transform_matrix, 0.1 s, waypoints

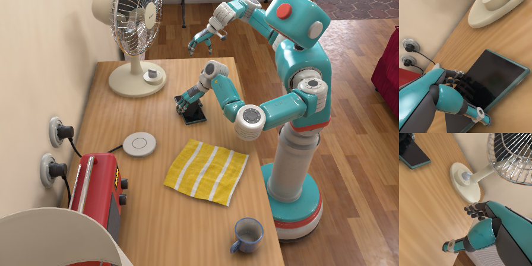R 391 -160 828, 3 0 -100, 100 8 3, 60, tips 10 -4 82, 14 66 83, 3 65 82, -8 66 80, -18 66 69. L 444 60 758, 5 -5 -100, -97 -24 -3, 63, tips 10 11 80, 14 -70 82, 3 -70 82, -8 -69 80, -19 -65 69. Camera 466 927 1507, -5 -70 -71, -100 6 0
right matrix: -0.083 0.996 0.032 0.391 0.997 0.083 -0.002 -0.160 -0.004 0.032 -0.999 0.828; gripper: 0.060; thumb: 0.010 -0.004 0.082; index: 0.014 0.066 0.083; middle: 0.003 0.065 0.082; ring: -0.008 0.066 0.080; little: -0.018 0.066 0.069
left matrix: 0.236 -0.971 0.045 0.444 -0.970 -0.238 -0.046 0.060 0.055 -0.033 -0.998 0.758; gripper: 0.063; thumb: 0.010 0.011 0.080; index: 0.014 -0.070 0.082; middle: 0.003 -0.070 0.082; ring: -0.008 -0.069 0.080; little: -0.019 -0.065 0.069

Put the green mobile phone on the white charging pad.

right matrix: -0.085 0.996 0.032 0.391 0.996 0.085 0.001 -0.160 -0.001 0.032 -0.999 0.828; gripper: 0.059; thumb: 0.010 -0.005 0.082; index: 0.014 0.065 0.083; little: -0.018 0.067 0.069
left matrix: 0.245 -0.969 0.046 0.446 -0.968 -0.247 -0.047 0.063 0.057 -0.033 -0.998 0.767; gripper: 0.056; thumb: 0.010 -0.007 0.084; index: 0.014 -0.060 0.085; middle: 0.003 -0.067 0.083; ring: -0.008 -0.065 0.081; little: -0.019 -0.066 0.070
